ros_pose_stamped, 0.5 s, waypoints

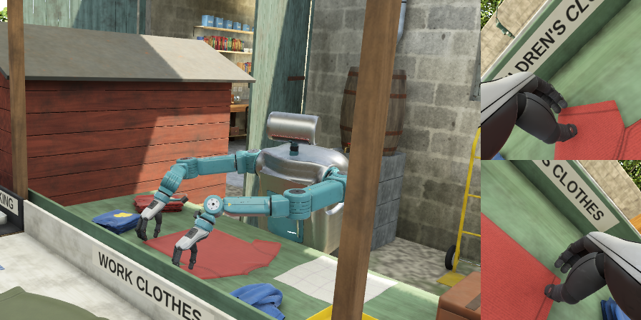R 670 -226 32, 0 0 -100, 100 4 0, 33, tips 15 23 124, 21 71 125, 4 72 125. L 733 76 30, 0 1 -100, -100 -5 0, 33, tips 15 -23 124, 21 -71 126, 4 -71 126. Base. Camera 1667 1258 718, -68 -70 -20, -72 69 6
right_pose: {position: {x: 0.6703, y: -0.2260, z: 0.0317}, orientation: {x: 0.691, y: 0.722, z: -0.001, w: 0.001}}
right_gripper: {position: 0.0333}
right_thumb: {thumb_x: 0.0153, thumb_y: 0.0231, thumb_z: 0.1244}
right_index: {index_x: 0.0209, index_y: 0.0711, index_z: 0.1252}
right_middle: {middle_x: 0.0044, middle_y: 0.0715, middle_z: 0.1252}
left_pose: {position: {x: 0.7326, y: 0.0756, z: 0.0304}, orientation: {x: -0.724, y: 0.690, z: 0.002, w: 0.002}}
left_gripper: {position: 0.0326}
left_thumb: {thumb_x: 0.0154, thumb_y: -0.0234, thumb_z: 0.1245}
left_index: {index_x: 0.0209, index_y: -0.0705, index_z: 0.1257}
left_middle: {middle_x: 0.0044, middle_y: -0.0714, middle_z: 0.1257}
base: {forward: 0.0000, left: 0.0000, turn_left: 0.000}

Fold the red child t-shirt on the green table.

right_pose: {position: {x: 0.6713, y: -0.2261, z: 0.0151}, orientation: {x: 0.691, y: 0.722, z: -0.001, w: 0.001}}
right_gripper: {position: 0.0332}
right_thumb: {thumb_x: 0.0154, thumb_y: 0.0227, thumb_z: 0.1244}
right_index: {index_x: 0.0208, index_y: 0.0712, index_z: 0.1251}
right_middle: {middle_x: 0.0044, middle_y: 0.0714, middle_z: 0.1253}
left_pose: {position: {x: 0.7328, y: 0.0755, z: 0.0134}, orientation: {x: -0.724, y: 0.690, z: 0.002, w: 0.002}}
left_gripper: {position: 0.0336}
left_thumb: {thumb_x: 0.0155, thumb_y: -0.0231, thumb_z: 0.1246}
left_index: {index_x: 0.0208, index_y: -0.0708, index_z: 0.1257}
left_middle: {middle_x: 0.0044, middle_y: -0.0713, middle_z: 0.1258}
